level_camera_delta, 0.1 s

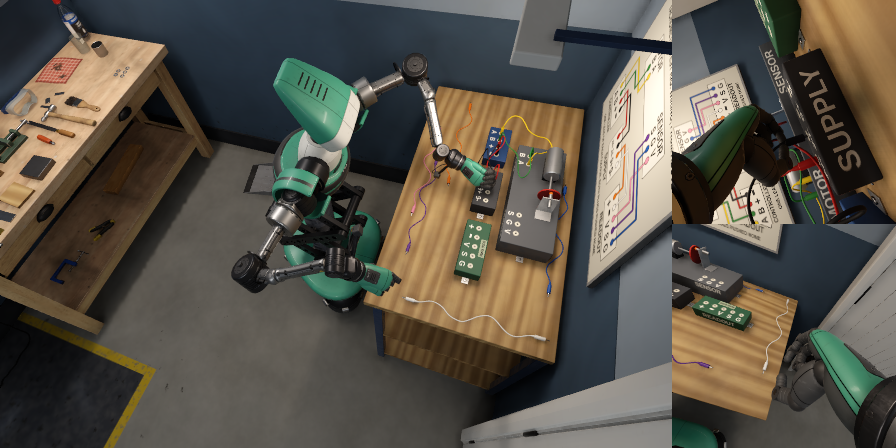R 15 1116 456, 12 94 33, 90 3 -43, 10, tips 18 29 107, 17 65 108, 6 44 74, -10 40 66, -22 39 59. L 444 1253 878, 92 35 18, -20 2 98, 0, tips 17 -37 106, 19 -53 107, 7 -45 63, -10 -43 56, -22 -42 51. Base. Camera 1347, -10 86 50, 99 11 0

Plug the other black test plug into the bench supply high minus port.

R501500500500500500499t500500501i500500500m500500500r500500499l501500500 L501513500500500501501t502490495i502509494r500500500l501500501
